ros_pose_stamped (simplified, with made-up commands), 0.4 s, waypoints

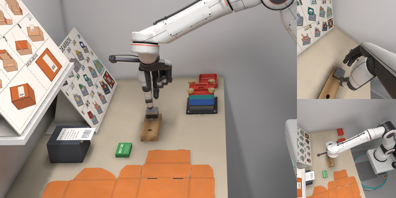R 647 -118 902, 0 0 -100, -2 -100 0, 56, tips 21 28 177, 33 105 178, 9 105 178, -14 57 93, -31 56 84. Base. Camera 423 1433 1677, 13 -89 -44, -99 -11 -9
pose: {position: {x: 0.6471, y: -0.1182, z: 0.9018}, orientation: {x: 1.000, y: -0.010, z: -0.001, w: 0.001}}
gripper: {position: 0.0557}
thumb: {thumb_x: 0.0214, thumb_y: 0.0282, thumb_z: 0.1768}
index: {index_x: 0.0333, index_y: 0.1053, index_z: 0.1784}
middle: {middle_x: 0.0088, middle_y: 0.1050, middle_z: 0.1781}
ring: {ring_x: -0.0139, ring_y: 0.0573, ring_z: 0.0935}
little: {little_x: -0.0305, little_y: 0.0557, little_z: 0.0843}
base: {forward: 0.0000, left: 0.0000, turn_left: 0.000}

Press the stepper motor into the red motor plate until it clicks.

pose: {position: {x: 0.6476, y: -0.1184, z: 0.8951}, orientation: {x: 1.000, y: -0.005, z: -0.001, w: 0.001}}
gripper: {position: 0.0560}
thumb: {thumb_x: 0.0215, thumb_y: 0.0278, thumb_z: 0.1769}
index: {index_x: 0.0333, index_y: 0.1056, index_z: 0.1784}
middle: {middle_x: 0.0088, middle_y: 0.1052, middle_z: 0.1782}
ring: {ring_x: -0.0139, ring_y: 0.0573, ring_z: 0.0937}
little: {little_x: -0.0303, little_y: 0.0557, little_z: 0.0843}
